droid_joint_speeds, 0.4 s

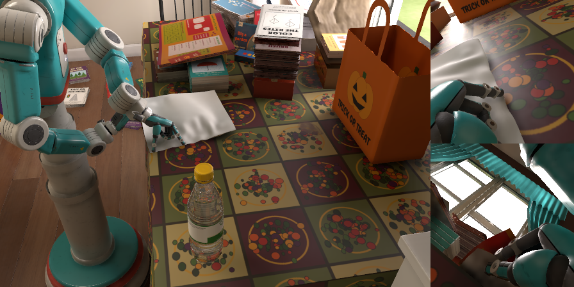R joints -11 20 -40 81 24 58 -14, 261 -36 801, 87 42 -26, 26 6 96, 0, tips 9 29 83, 11 35 83, 4 29 44, -6 28 39, -14 27 36. L joints 50 -20 -92 56 0 -61 123, 328 -200 794, 13 -51 -85, -97 -24 -1, 45, tips 8 9 81, 14 -68 82, 4 -23 48, -6 -23 42, -13 -23 39. Torso joints 348. Camera 326 -1000 1432, 12 77 -63, 99 -16 -1

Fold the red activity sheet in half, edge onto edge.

[0.00, 0.00, 0.00, 0.00, 0.00, 0.00, 0.00, 1.00, 0.000, 0.000, 0.000, 0.000, 0.000, 0.000, 0.000, 0.000, 0.000, 0.000, 0.000, 0.000, 0.000, 0.000, 0.000, -0.02, -0.04, -0.01, -0.11, -0.01, 0.04, 0.00, 0.30, 0.000, 0.000, 0.000, 0.000, 0.000, 0.000, 0.000, 0.000, 0.000, 0.000, 0.000, 0.000, 0.000, 0.000, 0.000, 0.000]
